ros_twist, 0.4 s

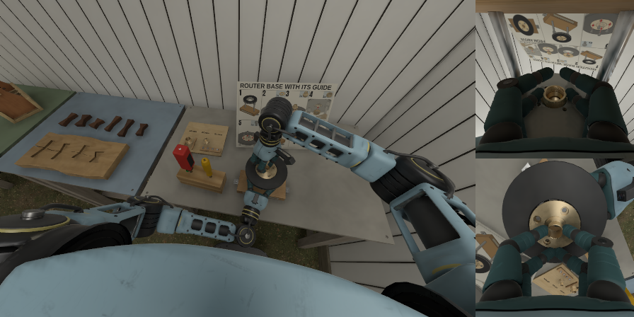R 422 -27 168, 0 0 -100, -80 60 0, 16, tips 18 -15 130, 19 17 131, -19 6 128, -19 -6 128. L 409 -40 111, 97 -21 10, 21 98 0, 8, tips 18 14 128, 19 -10 126, -19 -24 131, -19 24 131. Base. Head 10 57. Camera 122 11 651, 53 10 -84, 17 -98 0

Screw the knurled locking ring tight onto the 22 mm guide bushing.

right_twist: {linear: {x: 0.013, y: -0.023, z: -0.004}, angular: {x: 0.00, y: 0.01, z: -1.42}}
right_gripper: {position: 0.001}
right_thumb: {thumb_x: 0.000, thumb_y: 0.000, thumb_z: 0.000}
right_index: {index_x: 0.000, index_y: 0.000, index_z: 0.000}
right_middle: {middle_x: 0.000, middle_y: 0.000, middle_z: 0.000}
right_ring: {ring_x: 0.000, ring_y: 0.000, ring_z: 0.000}
left_twist: {linear: {x: 0.000, y: 0.001, z: 0.000}, angular: {x: 0.00, y: 0.00, z: 0.00}}
left_gripper: {position: 0.007}
left_thumb: {thumb_x: 0.000, thumb_y: 0.000, thumb_z: 0.000}
left_index: {index_x: 0.000, index_y: 0.000, index_z: 0.000}
left_middle: {middle_x: 0.000, middle_y: 0.000, middle_z: 0.000}
left_ring: {ring_x: 0.000, ring_y: 0.000, ring_z: 0.000}
cmd_vel: {linear: {x: 0.000, y: 0.000}, angular: {z: 0.000}}
head: {pan: 0.00, tilt: 0.00}
